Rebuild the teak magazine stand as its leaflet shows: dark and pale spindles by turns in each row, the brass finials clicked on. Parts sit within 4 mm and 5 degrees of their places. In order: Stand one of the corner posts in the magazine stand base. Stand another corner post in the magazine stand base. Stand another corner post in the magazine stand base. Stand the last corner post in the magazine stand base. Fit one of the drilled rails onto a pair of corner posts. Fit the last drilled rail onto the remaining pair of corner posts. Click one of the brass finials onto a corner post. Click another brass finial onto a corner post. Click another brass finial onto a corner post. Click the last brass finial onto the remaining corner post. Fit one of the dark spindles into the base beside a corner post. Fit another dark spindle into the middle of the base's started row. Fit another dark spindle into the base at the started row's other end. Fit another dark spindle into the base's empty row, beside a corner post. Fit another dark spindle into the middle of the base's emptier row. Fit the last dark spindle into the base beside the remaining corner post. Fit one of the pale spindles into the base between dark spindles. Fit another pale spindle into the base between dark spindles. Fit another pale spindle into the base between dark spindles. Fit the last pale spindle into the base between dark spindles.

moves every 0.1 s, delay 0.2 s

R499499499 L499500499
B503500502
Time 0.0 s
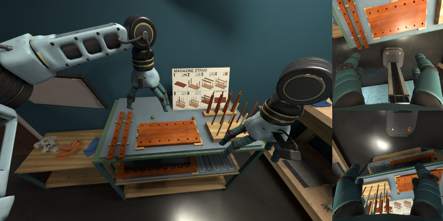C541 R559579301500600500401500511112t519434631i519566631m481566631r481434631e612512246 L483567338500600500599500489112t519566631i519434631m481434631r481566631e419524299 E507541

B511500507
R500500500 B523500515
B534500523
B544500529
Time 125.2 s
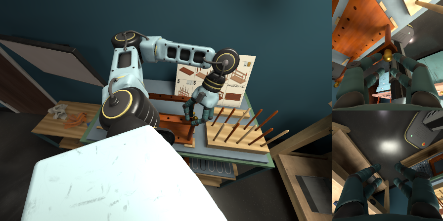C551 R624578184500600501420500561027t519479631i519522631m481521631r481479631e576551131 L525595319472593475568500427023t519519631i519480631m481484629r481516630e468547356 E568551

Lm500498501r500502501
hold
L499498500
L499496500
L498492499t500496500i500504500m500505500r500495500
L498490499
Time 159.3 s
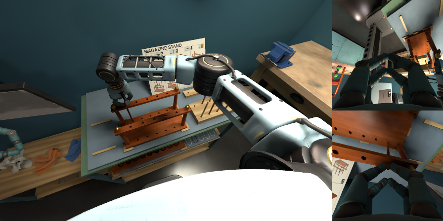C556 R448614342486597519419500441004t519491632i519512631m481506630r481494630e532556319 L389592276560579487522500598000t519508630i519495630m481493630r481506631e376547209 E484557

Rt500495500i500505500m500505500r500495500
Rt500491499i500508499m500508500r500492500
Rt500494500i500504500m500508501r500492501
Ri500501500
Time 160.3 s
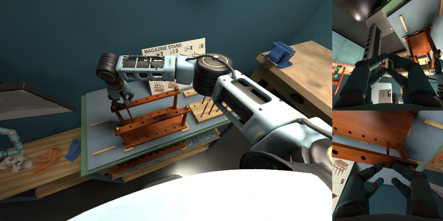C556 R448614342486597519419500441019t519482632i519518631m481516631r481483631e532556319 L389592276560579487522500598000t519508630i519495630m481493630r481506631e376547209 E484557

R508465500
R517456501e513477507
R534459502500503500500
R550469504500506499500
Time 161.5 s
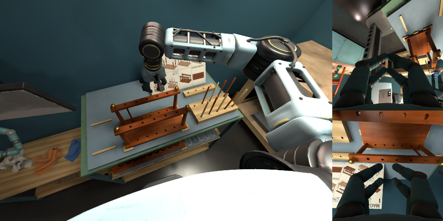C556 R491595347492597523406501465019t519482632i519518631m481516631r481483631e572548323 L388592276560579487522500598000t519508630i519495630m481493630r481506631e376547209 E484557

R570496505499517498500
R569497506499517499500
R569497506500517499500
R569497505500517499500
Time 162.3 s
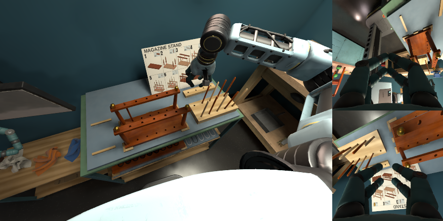C556 R538592352502597524400502503019t519482632i519518631m481516631r481483631e605547304 L388591276560579487522500598000t519508630i519495630m481493630r481506631e376547209 E484557

R560523504500509499500
R550537503
R534548502500503499500
R520551500
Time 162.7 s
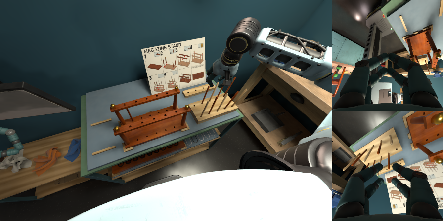C556 R559598354506597523401502514019t519482632i519518631m481516631r481483631e614548292 L388591276560579487522500598000t519508630i519495630m481493630r481506631e376547210 E484557

R508542499
R502530499
R500518499
R500510499
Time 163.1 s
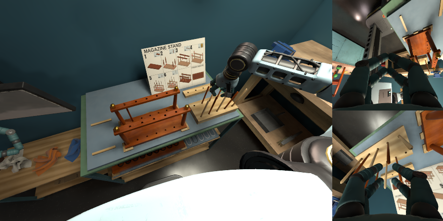C556 R564614355507597523401503516019t519482632i519518631m481516631r481483631e616551290 L388591276560579487522500598000t519508630i519495630m481493630r481506631e376547209 E484557

hold
R501501499
hold
hold
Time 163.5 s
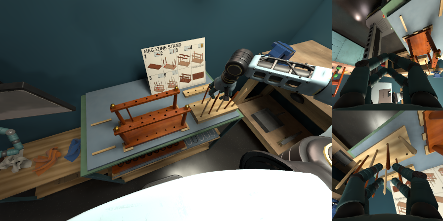C556 R564616355507597523401503515019t519482632i519518631m481516631r481483631e616551290 L388591276560579487522500598000t519508630i519495630m481493630r481506631e376547209 E484557

hold
hold
R499500499
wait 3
R500499499t500506500i500494500m500495500r500505500
hold
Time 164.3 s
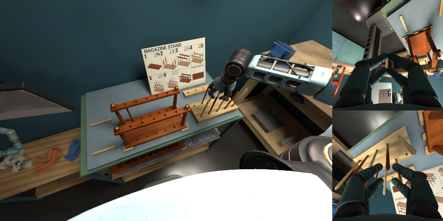C556 R563616355507597523401503515019t519482632i519518631m481516631r481483631e615551290 L388591276560579487522500598000t519508630i519495630m481493630r481506631e376547209 E484557

R499498500t500506500i500494500m500495500r500505500
R500499500t500506500i500494500m500495500r500505500
Rt500506500i500494500m500495500r500505500
Rt500501499i500499499m500495500r500505500
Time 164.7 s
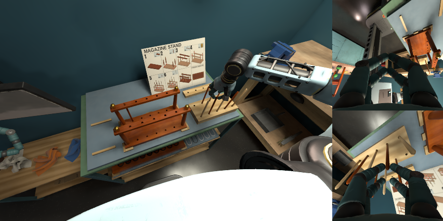C556 R563616355507597523401503515007t519489632i519512632m481511631r481488631e615551291 L388591276560579487522500598000t519508630i519495630m481493630r481506631e376547209 E484557

Ri500499499m500495500r500505500
Rt500504498i500495498m500498499r500501499
Rt500508497i500490496m500495497r500505497
Rt500511497i500486495m500491495r500509495
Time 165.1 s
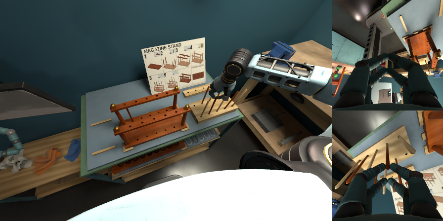C556 R563616355507597523401503515006t519489631i519512632m481507631r481492631e615551291 L388591276560579487522500598000t519508630i519495630m481493630r481506631e376547209 E484557

hold
R500498499t500508497
R500493499
R500484499
R499469500
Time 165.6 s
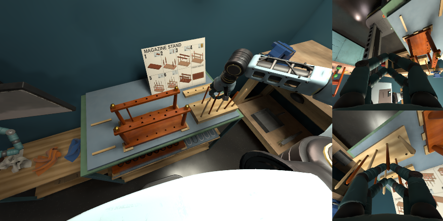C556 R563616355507597523401503516004t519492632i519512632m481506630r481494630e615551291 L388591276560579487522500598000t519508630i519495630m481493630r481506631e376547209 E484557

R499454500t500507497i500488495m500494497r500506497
R498442500i500489496m500495498r500505498
R498435500i500488495m500494497r500506497
R497432501t500508497i500487495m500493497r500507497
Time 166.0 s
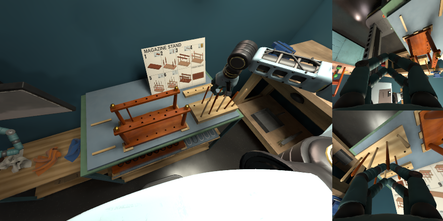C556 R563605355507597523401503516004t519491632i519511632m481506630r481494630e616549290 L388591276560579487522500598000t519508630i519495630m481493630r481506631e376547209 E484557

R496432501
R492432501e488485517
R485434500i500486494e483482523
R474439500500499500500e477479528
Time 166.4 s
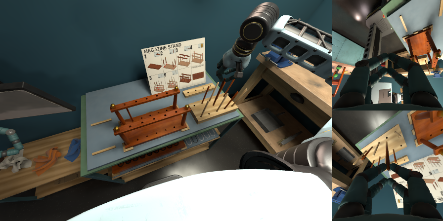C556 R562582355506597523401503515004t519492632i519512632m481506630r481494630e613546294 L388591276560579487522500598000t519508630i519495630m481493630r481506631e376547209 E484557

R462447499500497500500
R449459498500494500500
R440472498500491500500e462478532
R435484497501488501500e462480528
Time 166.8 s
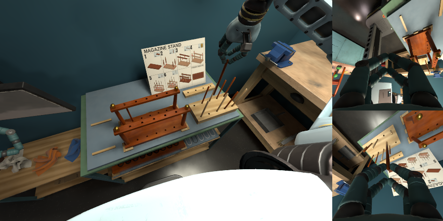C556 R552561356506597523401503513004t519492632i519511632m481506630r481494630e604539304 L388591276560579487522500598000t519508630i519495630m481493630r481506631e376547209 E484557

R434492497501487502500e462482524
R433496496501485502500e460487523
R433498496501485502500e457489522
R432499496501484502500
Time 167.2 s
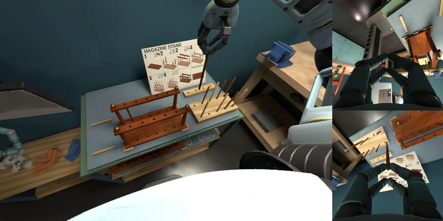C556 R530555355502597524400502500004t519492632i519511632m481506630r481494630e591532313 L388591276560579487522500598000t519508630i519495630m481493630r481506631e376547209 E484557

R432500496501484503500
R432500496500484503500
R433500496500485503500
R434500496500487502500
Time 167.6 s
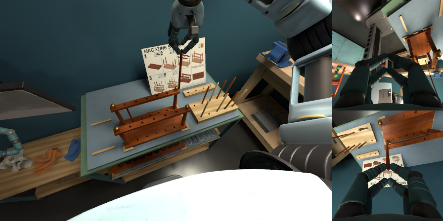C556 R506555353496597524402501482004t519492632i519511632m481506630r481494630e574529319 L388591276560579487522500598000t519508630i519495630m481493630r481506631e376547209 E484557

R436503496501489502500e447496505
R446511497501492502500e457499502
R460520497501494502500
R477524498
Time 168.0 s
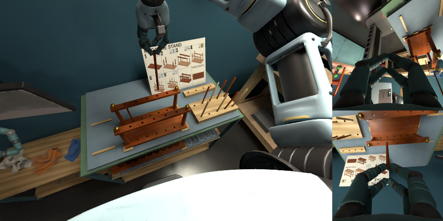C556 R483556352491597523406499467004t519492632i519511632m481506630r481494630e556528321 L388591276560579487522500598000t519508630i519495630m481493630r481506631e376547209 E484557

R489523499
R497517500
R500511500t500506498i500489496m500496498r500505498
Rt500504498i500491496m500498499r500503499
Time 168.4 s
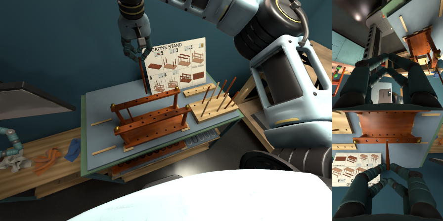C556 R475562351490597523407499464004t519492632i519511632m481506630r481494630e553530322 L389591276560579487522500598000t519508630i519495630m481493630r481506631e376547209 E484557

hold
Rt500505498m500497499
Ri500491497r500503499
hold
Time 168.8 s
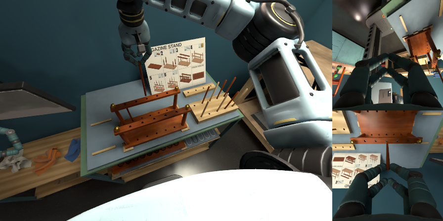C556 R474565352489597523407498464004t519491632i519511632m481506630r481493630e553531322 L389591276560579487522500598000t519508630i519495630m481493630r481506631e376547209 E484557

hold
hold
R502500499
R503499499
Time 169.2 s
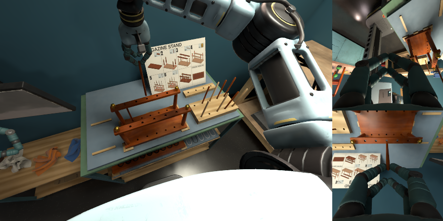C556 R474565352489597523407498464004t519491632i519511632m481506630r481493630e553531322 L389591276560579487522500598000t519508630i519495630m481493630r481506631e376547209 E484557

hold
hold
hold
hold
R501505499
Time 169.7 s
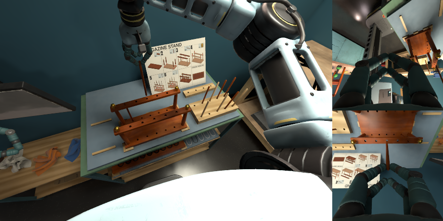C556 R475565352489597523407498464004t519491632i519511632m481506630r481493630e553531322 L389591276560579487522500598000t519508630i519495630m481493630r481506631e376547209 E484557

R500510498
R501514498
R501514499
R501514499
R501514499
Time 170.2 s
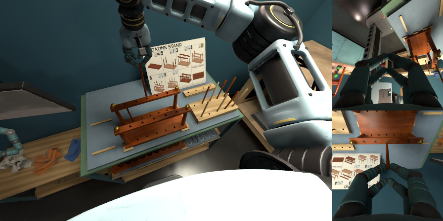C556 R474568351489597523407498464004t519491632i519511632m481506630r481493630e554533323 L389591276560579487522500598000t519508630i519495630m481493630r481506631e376547209 E484557

R502520499
R502527500
R502536500e505514502
R502542500
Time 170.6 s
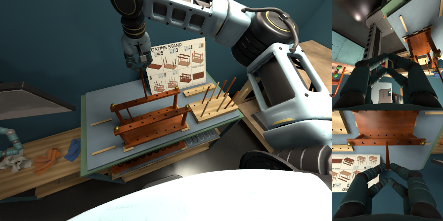C556 R474574351489597523407498464004t519491632i519511632m481506630r481493630e554537323 L389591276560579487522500598000t519508630i519495630m481493630r481506631e376547209 E484557

R502548499
R502552499
R501551499t500506498i500490496m500496498r500504498
R502546499i500489495m500495498r500505498
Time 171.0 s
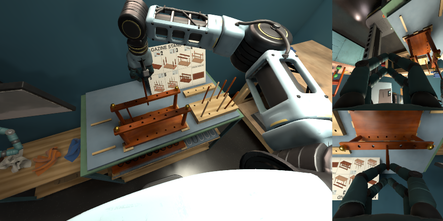C556 R474589352489597523407498464004t519491632i519511632m481506630r481493630e555543324 L389591276560579487522500598000t519508630i519495630m481493630r481506631e376547209 E484557

R502535499t500507497i500488494m500494497r500506497
R502524499t500508497i500487494m500493497r500507497
R501514499
R501507499i500488496m500494498r500506498
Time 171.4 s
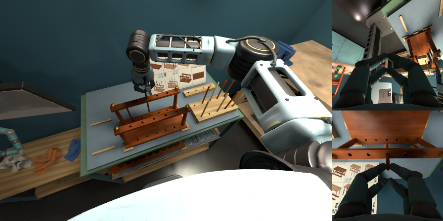C556 R474605352489597523407498464004t519491632i519511632m481506630r481493630e556550324 L389591276560579487522500598000t519508630i519495630m481493630r481506631e376547209 E484557

Rt500505498i500491497m500497499r500503499
R502501499
hold
hold
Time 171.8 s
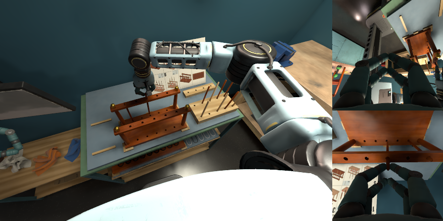C556 R474607352489597523407498464004t519491632i519511632m481506630r481493630e556551324 L389591276560579487522500598000t519508630i519495630m481493630r481506631e376547209 E484557

R501504499e498499500
R501509500499500500500
R501512500
R502513499
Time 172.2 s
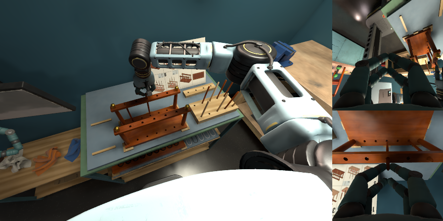C556 R474609352489597523407498464004t519491632i519511632m481506630r481493630e556551324 L389591276560579487522500598000t519508630i519495630m481493630r481506631e376547209 E484557

R502510499
R502507499
R501504499
Rt500504499i500493497m500498499r500502499
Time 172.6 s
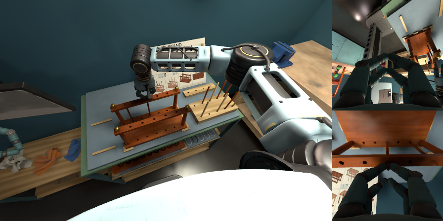C556 R474613352489597522407498464004t519491632i519511632m481506630r481493630e555553324 L389591276560579487522500598000t519508630i519495630m481493630r481506631e376547209 E484557

Rt500501500i500498499m500499500r500501500
Rt500499500i500501500m500501500r500499500
Rt500497500i500503500m500503500r500497500
Rt500495500i500505500m500505500r500495500
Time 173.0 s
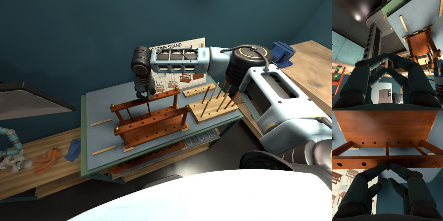C556 R474614352489597522407498464006t519490632i519512632m481507631r481493631e555553324 L389591276560579487522500598000t519508630i519495630m481493630r481506631e376547209 E484557

Rt500491499i500507499m500509500r500492500
Rt500494499i500504499
Rt500497499i500501499r500495500
Rm500503500
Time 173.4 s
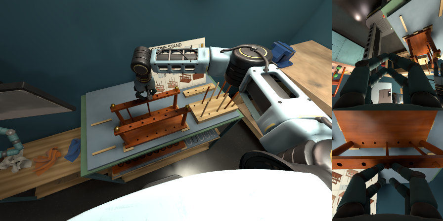C556 R474614352489597522407498464019t519483632i519518632m481514631r481486631e555553324 L389591276560579487522500598000t519508630i519495630m481493630r481506631e376547209 E484557

Rt500501500
Rr500499500
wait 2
R502491499
R503481500
R508466501
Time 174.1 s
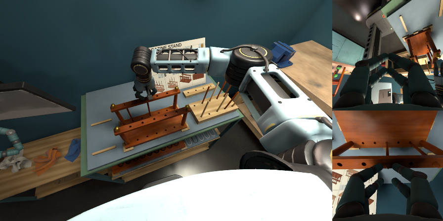C556 R474614352489597522407498464018t519483631i519518631m481517631r481483631e555553324 L389591276560579487522500598000t519508630i519495630m481493630r481506631e376547209 E484557

R517457503500501500500
R533461507501503500500
R549472510501506500500e538486496
R561486513500510499500e545492493
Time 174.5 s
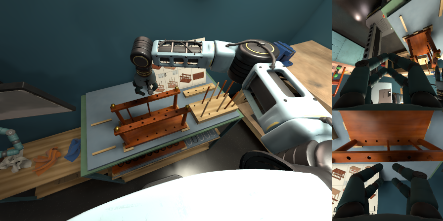C556 R476605352489597522407498464018t519483631i519518631m481517631r481483631e558549324 L389591276560579487522500598000t519508630i519495630m481493630r481506631e376547209 E484557

R566494515500512499500e549495489
R568499515500514499500
R568501515501515499500
R568501514501516499500
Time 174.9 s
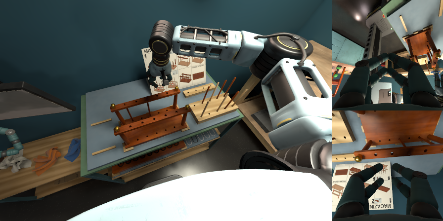C556 R497597358492597524403498474018t519483631i519517631m481517631r481483631e577546321 L388591276560579487522500598000t519508630i519495630m481493630r481506631e376547209 E484557

R569501514501516499500
R569501514501516498500
R569501514500515498500e534498477
R568501514500514498500
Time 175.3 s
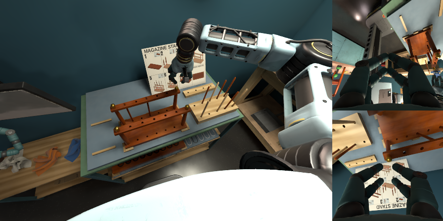C556 R520598363497596527400499493018t519483631i519517631m481517631r481483631e593547314 L388591276560579487522500598000t519508630i519495630m481493630r481506631e376547209 E484557

R567502514500513499500
R563509513501511499500
R556519512501509499500
R541532508
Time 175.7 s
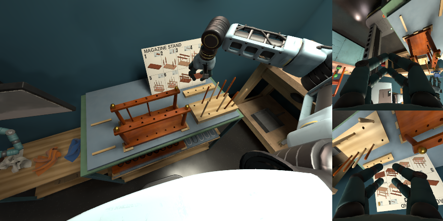C556 R543598369502596527400500509018t519483631i519517631m481517631r481483631e603547306 L388591276560579487522500598000t519508630i519495630m481493630r481506631e376547209 E484557

R525541505
R512539501
R504530500
R501517499
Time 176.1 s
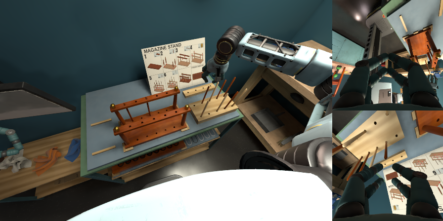C556 R556607372504596527401500515018t519483631i519517631m481517631r481483631e607549302 L388591276560579487522500598000t519508630i519495630m481493630r481506631e375547209 E484557

R500509499
hold
hold
hold
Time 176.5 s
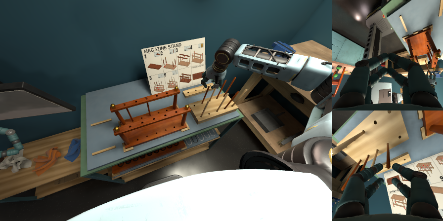C556 R557616372505596528401501515018t519483631i519517631m481517631r481483631e607552302 L388591276560579487522500598000t519508630i519495630m481493630r481506631e376547209 E484557

R500500499 Li500504499
hold
hold
R499500499 Lr500497498
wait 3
